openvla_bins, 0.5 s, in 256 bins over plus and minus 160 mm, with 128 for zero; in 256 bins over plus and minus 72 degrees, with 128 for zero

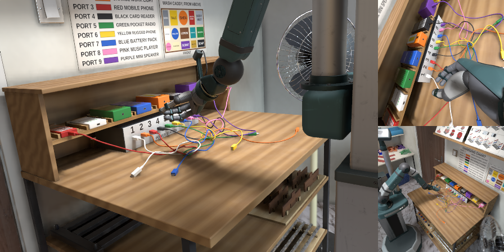R -66 -40 966, -93 32 17, 30 40 87, 18, tips 15 30 124, 23 63 125, 6 63 125. Base. Camera 1117, -8 -96 -25

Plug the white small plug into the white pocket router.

119 164 97 168 96 101 49 128 128 128 128 128 128 128 128 128 128 128 128
